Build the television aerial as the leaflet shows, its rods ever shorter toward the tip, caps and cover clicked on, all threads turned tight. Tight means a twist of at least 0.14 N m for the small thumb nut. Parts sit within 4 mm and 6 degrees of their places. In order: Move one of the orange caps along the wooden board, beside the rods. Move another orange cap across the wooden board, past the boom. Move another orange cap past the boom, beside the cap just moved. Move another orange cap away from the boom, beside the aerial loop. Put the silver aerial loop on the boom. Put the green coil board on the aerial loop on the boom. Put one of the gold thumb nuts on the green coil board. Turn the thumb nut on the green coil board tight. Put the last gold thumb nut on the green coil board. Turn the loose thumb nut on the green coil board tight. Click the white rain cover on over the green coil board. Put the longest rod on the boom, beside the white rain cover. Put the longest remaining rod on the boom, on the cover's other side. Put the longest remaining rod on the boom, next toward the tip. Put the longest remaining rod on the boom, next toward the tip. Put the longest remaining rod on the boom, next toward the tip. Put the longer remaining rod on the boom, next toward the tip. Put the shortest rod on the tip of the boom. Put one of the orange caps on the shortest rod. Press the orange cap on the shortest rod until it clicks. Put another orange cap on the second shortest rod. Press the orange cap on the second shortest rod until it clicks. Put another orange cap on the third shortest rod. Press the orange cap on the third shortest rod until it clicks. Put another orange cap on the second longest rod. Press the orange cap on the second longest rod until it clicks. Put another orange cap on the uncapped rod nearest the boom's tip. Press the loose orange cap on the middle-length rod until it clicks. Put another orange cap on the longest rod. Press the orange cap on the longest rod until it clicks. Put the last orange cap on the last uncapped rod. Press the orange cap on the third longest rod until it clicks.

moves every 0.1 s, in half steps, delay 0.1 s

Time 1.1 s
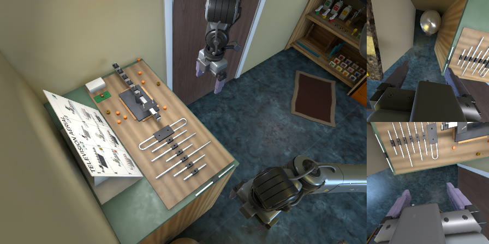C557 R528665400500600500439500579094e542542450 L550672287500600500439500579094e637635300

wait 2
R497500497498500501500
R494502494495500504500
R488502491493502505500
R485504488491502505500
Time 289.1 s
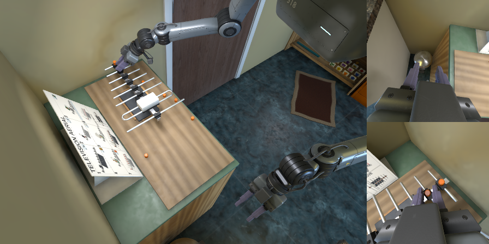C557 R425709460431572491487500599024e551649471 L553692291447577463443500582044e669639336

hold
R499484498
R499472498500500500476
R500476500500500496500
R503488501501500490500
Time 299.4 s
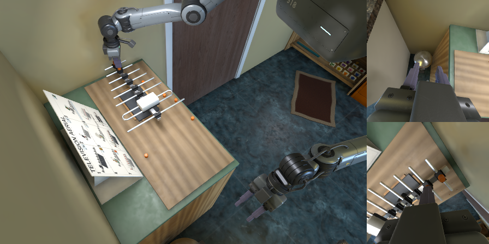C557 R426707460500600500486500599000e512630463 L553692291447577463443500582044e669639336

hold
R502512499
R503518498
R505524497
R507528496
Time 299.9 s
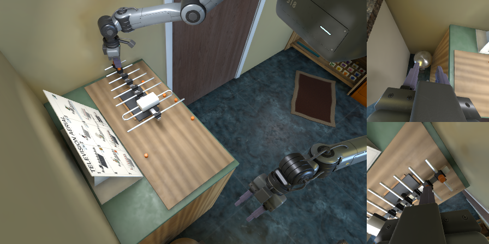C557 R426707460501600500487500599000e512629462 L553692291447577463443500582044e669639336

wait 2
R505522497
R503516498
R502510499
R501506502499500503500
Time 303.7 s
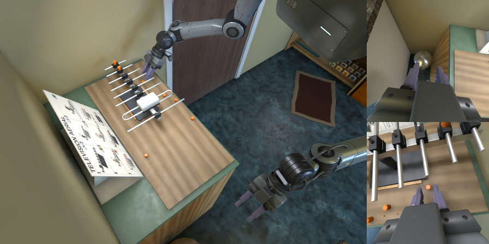C557 R454731465451579462439500579028e556650471 L553692291447577463443500582044e669639336

R483528487
R486520490
R494512494
hold
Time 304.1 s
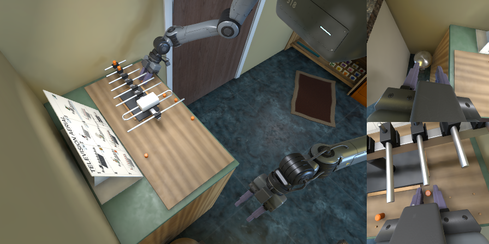C557 R451736462452579462439500579028e552649470 L553692291447577463443500582044e669639336

hold
R500500500500500500472
R499500498
R497500499
hold
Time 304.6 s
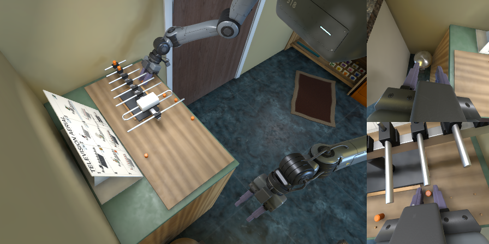C557 R451736462452579462439500579028e551649470 L553692291447577463443500582044e669639336

hold
hold
hold
hold
R505486504
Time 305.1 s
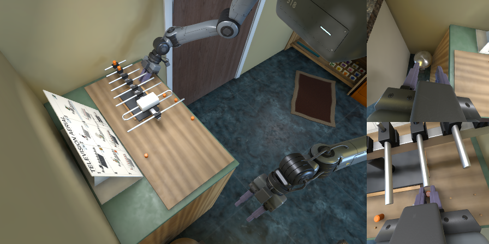C557 R451736462452579462439500579015e551649470 L553692291447577463443500582044e669639336

R512470509
R528452518
R538434528e552508501
R540422530
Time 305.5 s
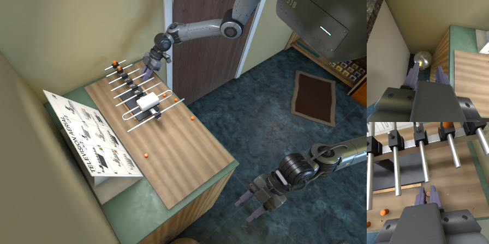C557 R455727465451579463439500579015e560651470 L553692291447577463443500582044e669639336

R528420523
R502428503
R476438484
R447446464
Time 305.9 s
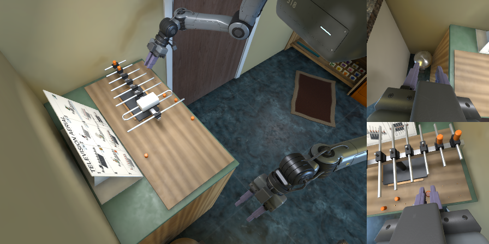C557 R459711468451579463439500579015e563651471 L554692291447577463443500582044e669639336

R430452452e441496480
R422458447e436494476
R421468445e435490479
R428484453
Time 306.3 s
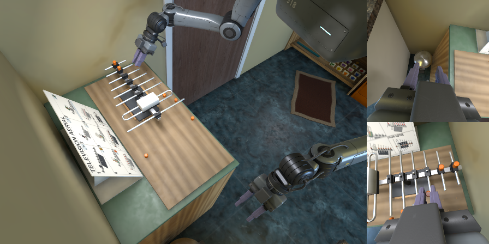C557 R443701458452579462439500579015e549649466 L553692291447577463443500582044e669639336

R440500460
R464518475
R485526488
R497518499
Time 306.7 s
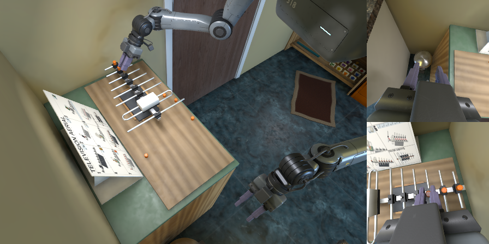C557 R432702450452579462439500579015e542648465 L553692291447577463443500582044e669639336

hold
R500500500
hold
hold
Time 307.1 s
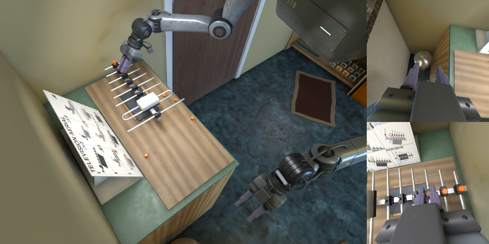C557 R432704450451579462439500579015e542648465 L553692291447577463443500582044e669639336

hold
R500506500
R500514500
R500516500
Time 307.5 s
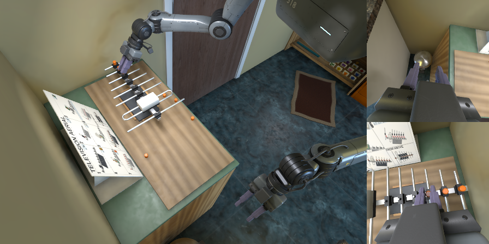C557 R432705450452579462439500579015e542647466 L553692291447577463443500582044e669639336

R500512500
R500506500
hold
hold
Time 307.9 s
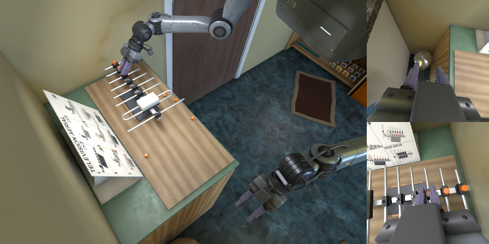C557 R432707450451579462439500579015e542647466 L553692291447577463443500582044e669639336

R500506500
R500512500
R500514500
R503518501
R503522501
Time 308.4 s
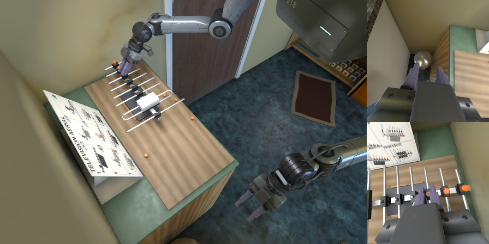C557 R432708450451579462438500579015e542647466 L553692291447577463443500582044e669639336

R503526501
R503526501
hold
hold
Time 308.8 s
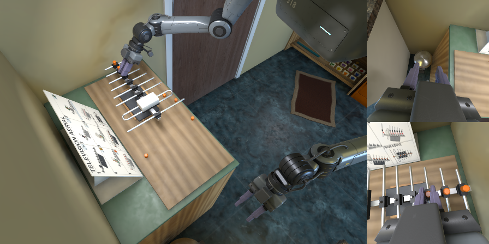C557 R432709450451578461438500579015e542647466 L553692291447577463443500582044e669639336

R503516501
R503510501
R503504501
R503500501
R503498501
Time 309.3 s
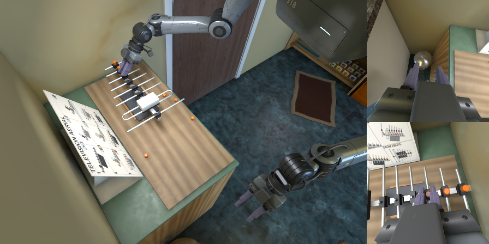C557 R432709450451579462439500579015e542647466 L553692291447577463443500582044e669639336

hold
hold
hold
R501502502500500500510
R501502502500500500509
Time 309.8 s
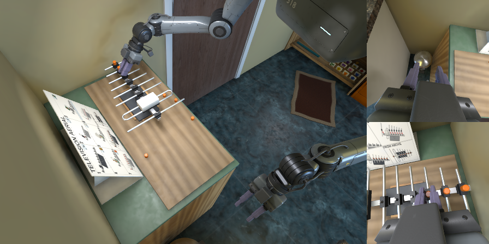C557 R432708450451579462439500579015e542647466 L553692291447577463443500582044e669639336

hold
hold
hold
hold
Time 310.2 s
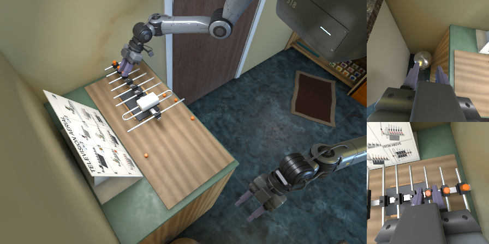C557 R432709450451579462439500579024e542647466 L553692291447577463443500582044e669639336

R499500498
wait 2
R500486500
R500474500
R500472500502500499500
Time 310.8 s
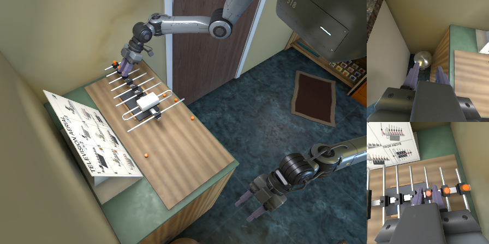C557 R432706450451579462439500579024e542647466 L553692291447577463443500582044e669639336

R501478502504500495500
R501490502507500489500
R500500500513500483500
R500504500517500478500
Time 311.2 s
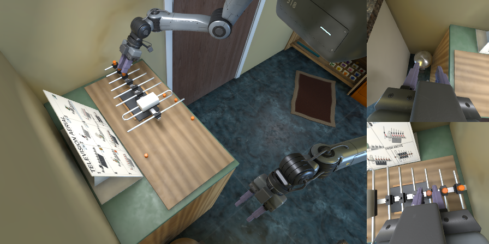C557 R432703450456583466439500579024e539646466 L553692291447577463443500582044e669639336

R503506501519500474500
R502506503521500473500
R502506503521500473476
R503506501521500473500
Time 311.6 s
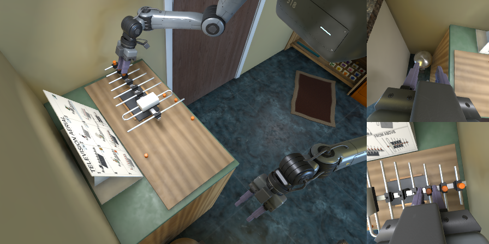C557 R433704451473594479439500579024e530642465 L553692291447577463443500582044e669639336

R504504502521500473500
R504504502520500476500
R504504502519500477500
R503502501514500482500
